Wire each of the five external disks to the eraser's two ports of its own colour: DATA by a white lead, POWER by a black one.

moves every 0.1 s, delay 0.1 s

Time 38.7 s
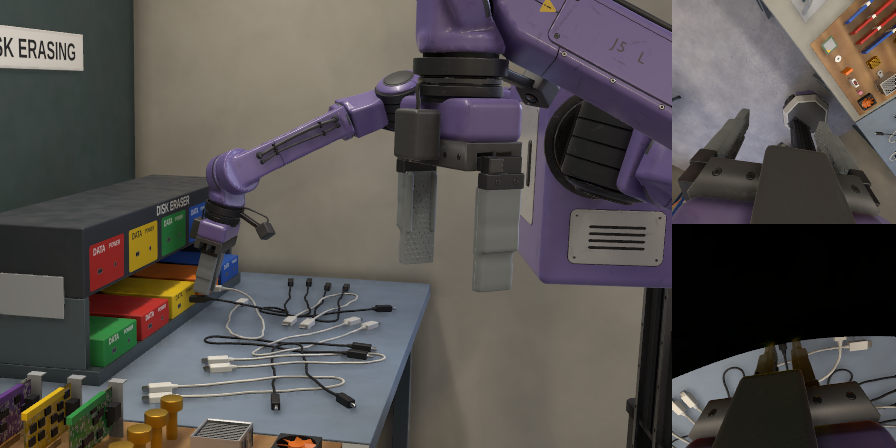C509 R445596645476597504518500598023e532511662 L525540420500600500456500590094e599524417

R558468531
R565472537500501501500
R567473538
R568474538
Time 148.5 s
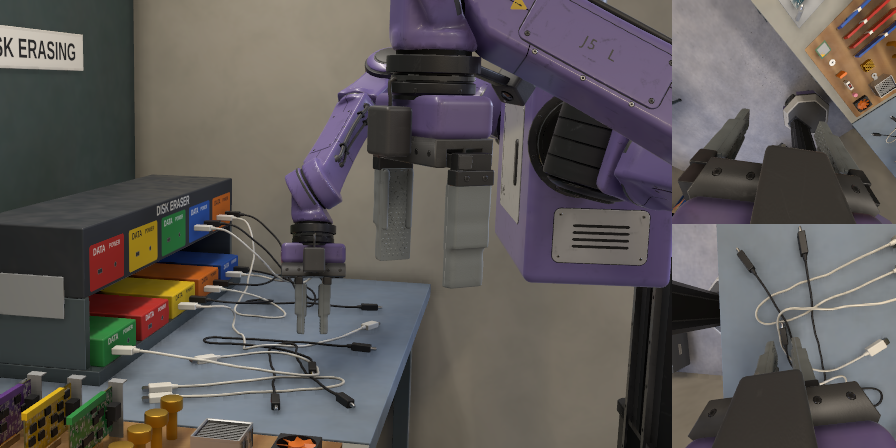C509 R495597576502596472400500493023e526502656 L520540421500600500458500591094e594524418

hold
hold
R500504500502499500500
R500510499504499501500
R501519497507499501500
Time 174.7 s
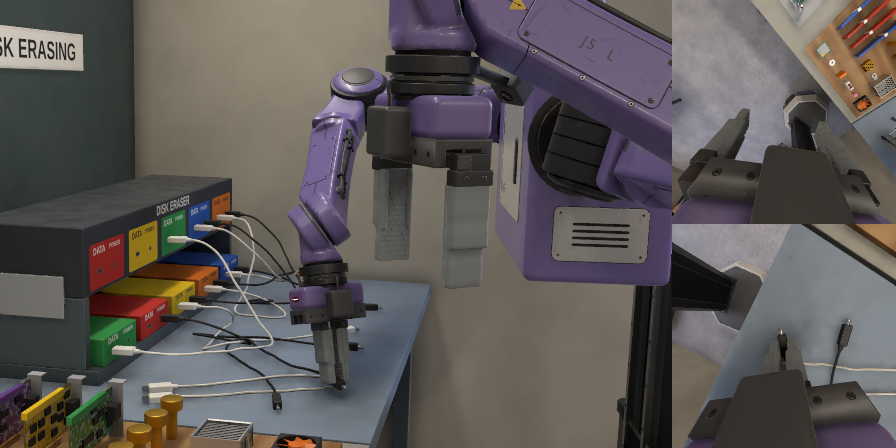C509 R504605550513596476413499451011e511510635 L520540421500600500458500591094e594524418

R497442502500503499500
R485456506500516499500
R472476510500530499500e511481511
R461496514500541499500e508488508
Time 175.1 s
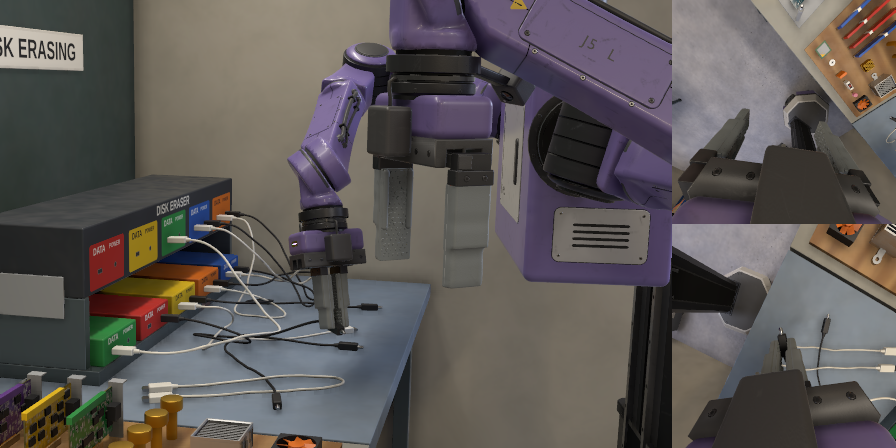C509 R502586551511596475410499456011e516499639 L520540421500600500458500591094e594524418

R456506517500546500500e505491502
R454511518500548500500e503489497
R454512519501549501500e501487492
R454512518501549501500
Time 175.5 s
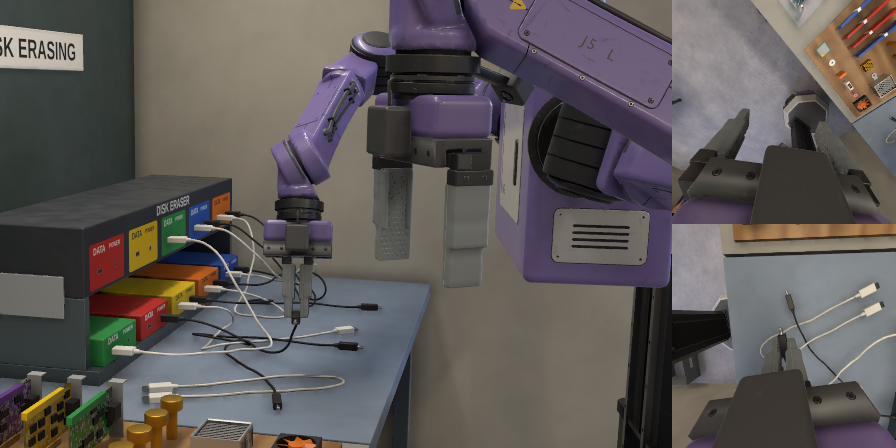C509 R487586557498596473400501509011e518495641 L520539421500600500458500591094e594524418

R454512517501549500500
R454512517500549500500e495489475
R454513518500549500500e494492472
R454512519500549501500e493495469
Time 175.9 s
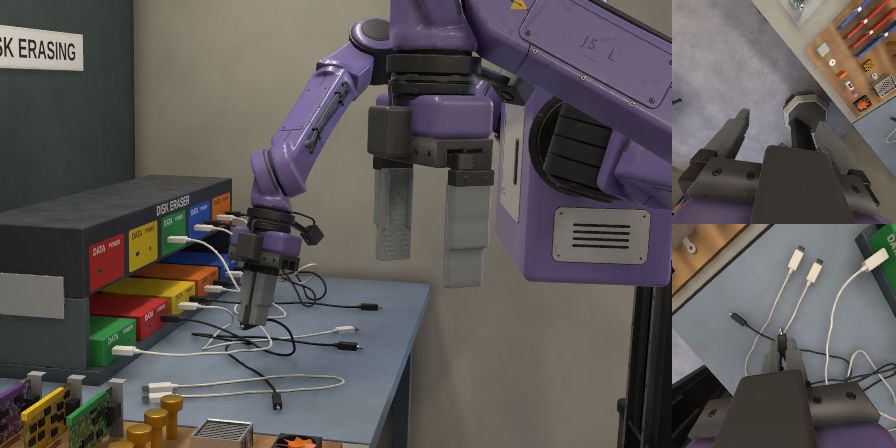C509 R471591564484596479423501564011e517491634 L520540421500600500458500591094e594524418

R454512519500549501500e492499466
R455512518501548501500e491504465
R456512516501546500500
R457513514500540500500
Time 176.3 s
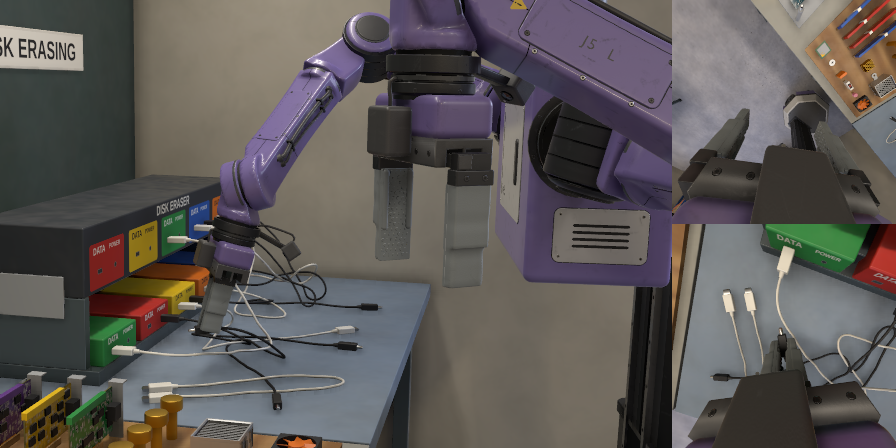C509 R455595571474596493474500597011e514490623 L520539421500600500458500591094e594524418

R459514512500532501500 L500500500
R465514510500520501500
R473512507500510501500
R484509504500503500500
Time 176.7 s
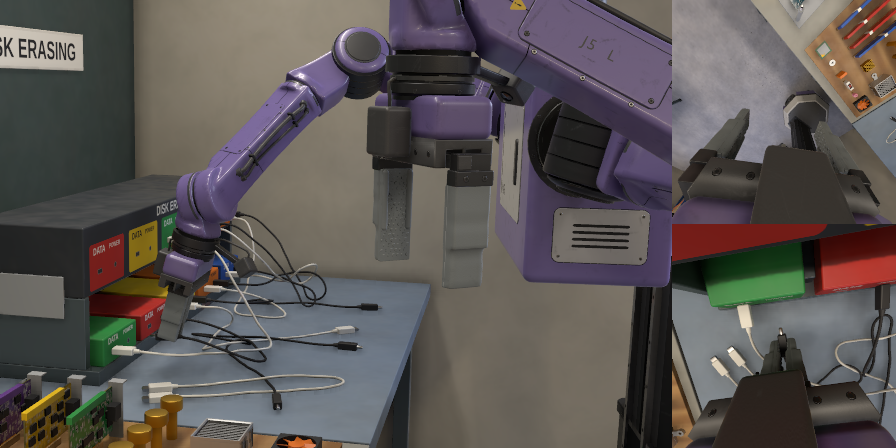C509 R440600576474596504516500599011e510498613 L520540421500600500458500591094e594524418

R492505501
R497502500
hold
hold
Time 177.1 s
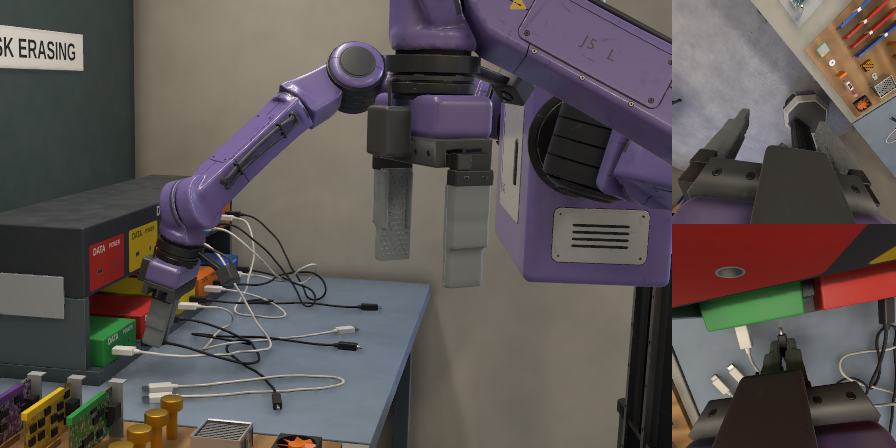C509 R435602577474596505519500598011e508502612 L520540421500600500458500591094e594524418

hold
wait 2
R501499501
hold
R501500501
